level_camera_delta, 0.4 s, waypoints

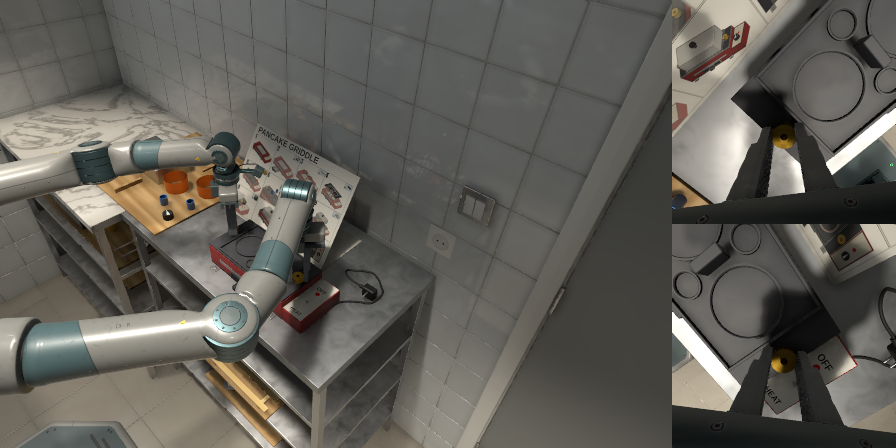R -54 882 829, 0 100 0, 100 0 7, 29. L -252 882 1009, 0 100 0, 20 0 -98, 27. Base. Camera 981, 3 65 76, 100 -5 0

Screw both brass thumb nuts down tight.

R500500500500619500493 L501500500499620500494 B500500500
